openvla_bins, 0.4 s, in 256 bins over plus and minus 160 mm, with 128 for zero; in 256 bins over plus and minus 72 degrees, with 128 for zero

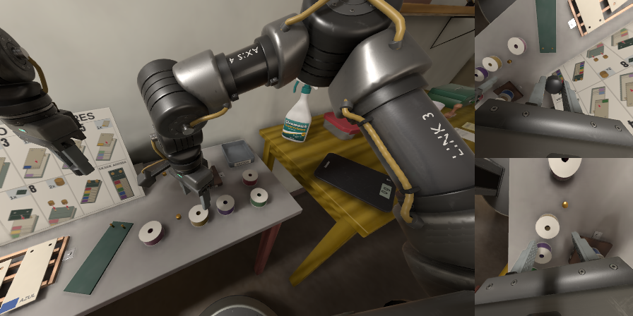R -112 106 431, -1 75 66, -78 -41 46, 67. L -349 19 351, 0 75 66, -94 -22 25, 30. Base. Camera 446, 0 -75 -66

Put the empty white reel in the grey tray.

126 72 174 128 129 127 155 128 128 128 128 128 128 52 128 128 128
